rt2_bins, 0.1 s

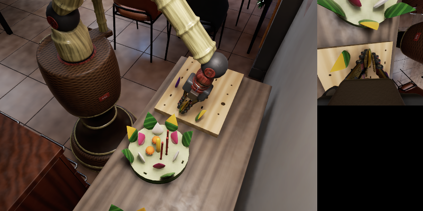R 575 175 889, -28 -11 -95, -89 -33 31, 11. Base. Camera 935 -266 1640, -46 39 -80, 66 75 -1

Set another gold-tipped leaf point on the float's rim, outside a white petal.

0 130 129 137 128 128 128 234 128 128 128
